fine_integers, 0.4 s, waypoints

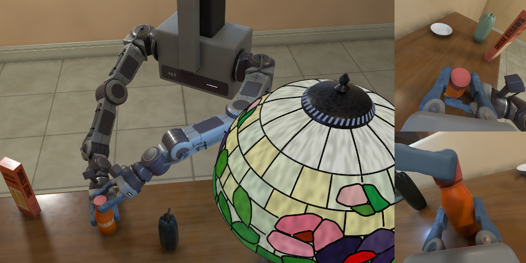R 650 26 47, 74 67 -6, 67 -74 0, 45. L 650 29 121, 70 -55 -46, -62 -79 0, 32. Base. Camera 1141 577 983, -66 -35 -67, -46 89 -1
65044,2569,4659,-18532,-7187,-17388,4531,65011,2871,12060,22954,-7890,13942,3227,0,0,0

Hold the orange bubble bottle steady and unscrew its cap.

65048,2611,4654,-18591,-7220,-17361,3657,65025,2869,12061,25002,-4406,15332,33,-5,5,1
